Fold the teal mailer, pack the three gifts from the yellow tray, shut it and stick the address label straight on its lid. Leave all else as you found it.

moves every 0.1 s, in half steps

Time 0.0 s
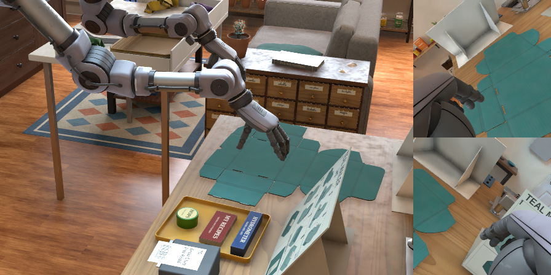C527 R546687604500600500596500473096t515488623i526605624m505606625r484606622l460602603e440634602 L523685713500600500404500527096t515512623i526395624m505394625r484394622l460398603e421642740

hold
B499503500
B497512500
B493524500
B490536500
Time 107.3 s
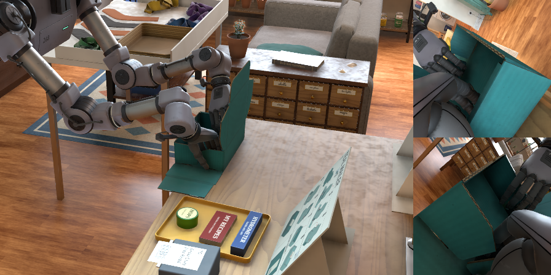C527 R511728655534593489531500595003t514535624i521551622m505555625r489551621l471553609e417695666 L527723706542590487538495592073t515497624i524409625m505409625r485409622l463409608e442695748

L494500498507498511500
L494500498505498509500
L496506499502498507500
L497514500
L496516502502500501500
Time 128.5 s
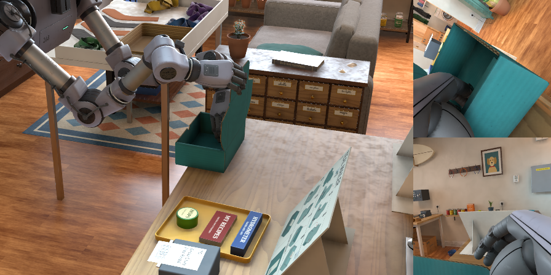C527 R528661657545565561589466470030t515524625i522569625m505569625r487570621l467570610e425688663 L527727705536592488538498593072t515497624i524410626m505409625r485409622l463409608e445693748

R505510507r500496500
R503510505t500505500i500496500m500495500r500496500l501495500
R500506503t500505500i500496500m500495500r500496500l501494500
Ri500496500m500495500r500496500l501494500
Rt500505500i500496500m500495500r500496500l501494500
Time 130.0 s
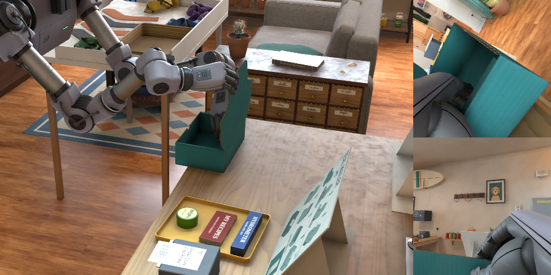C527 R526663659563555555575439475000t516542624i521559626m505552625r489550621l471552610e416696668 L527727705536592488538498593073t515497624i524409625m505409625r485409622l463409608e445693748

R476508507487500456500i498481492m500493496
R476510507487500456500t502526487
R476514507486500457500i498480491
R475522508486498457500
R475528508486498457500
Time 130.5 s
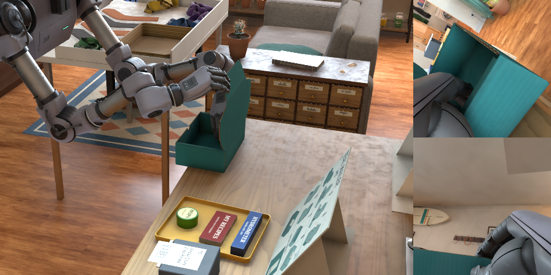C527 R520665661581533549545412485000t517544623i522560626m505553625r489550621l471552610e402704667 L527727705536592488537498593073t515497624i524410625m505409625r485409622l463409608e445693748

R475532508486500457500t501524488i498478491
R477538509486498460500
R480542509486498463500t500522489i498477490m500491496
R485544506488498461500m500489495r500496498 Li500498501
R492550504486498460500
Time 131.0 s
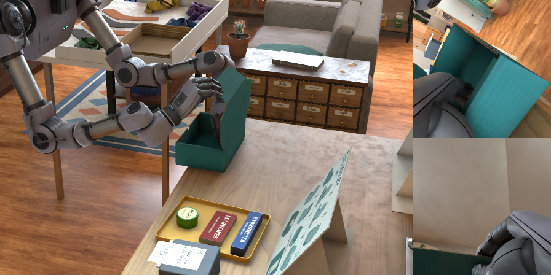C527 R515672663588506546508400497000t516546622i522559626m505555626r489552622l471552610e394707654 L527727705536592488538498593072t515497624i524410625m505409625r485409622l463409608e445693748

R500554500486498460500
R503542497490498471500i498481492r501493497
R500522497
Ri499484493r501491496
Li500499500
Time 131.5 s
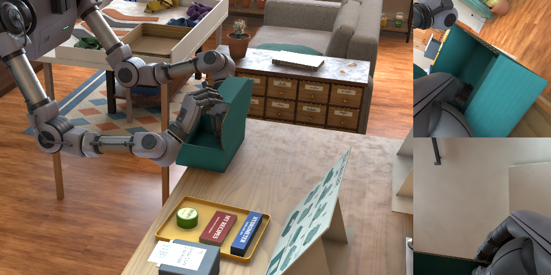C527 R516678662588490546486401504000t515543623i521556625m505555626r489554623l471552610e399703650 L527727705536592488538498593073t515497624i525409626m505409625r485409622l463409608e445693748

Rt502522490i499486494m500489495
Rt501510496i499494498m500495498r500496498
R496508499502500501500t500499500i500501500m500499500r500501500
Rm500501500l500501500 Li500499500
hold
R496508502499498502500t500499499i500500499m500500499r500500499l500502500
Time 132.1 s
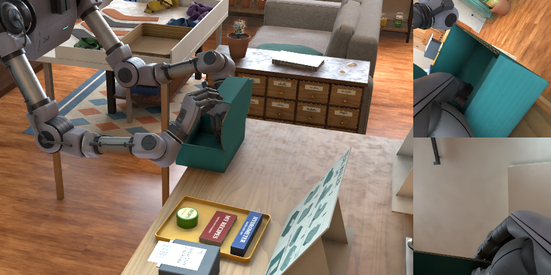C527 R516678662588490546486401504001t515542623i521559625m505558626r488557623l471553610e399704650 L527727705536592488538498593073t515497624i524409625m505409625r485409622l463409608e445693748

R496506502t500498500i500501499m500501499r500501499l499503500
Rt500493501i500505500m500505499r500504499l499507500
Rt500489501i501509500m500509499r499508499l498511500 Li500499500
Rt500487501i501511500m500511499r499512498l497513500
Ri501509499m500509498r499512498
